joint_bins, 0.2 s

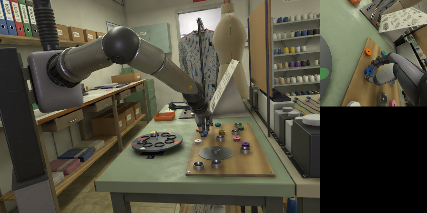R joints 132 73 16 99 -64 -21 -25, 481 -327 15, 0 0 -100, 89 45 0, 18, tips 13 24 104, 20 55 105, 6 55 105, -9 34 53. Torso joints 804. Base. Camera -76 -975 304, 49 85 -20, 85 -52 -11

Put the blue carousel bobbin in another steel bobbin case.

136 129 124 130 125 124 131 11 128 128 128 128 127 129 127 127 128 128 128 127 128 128 128 128
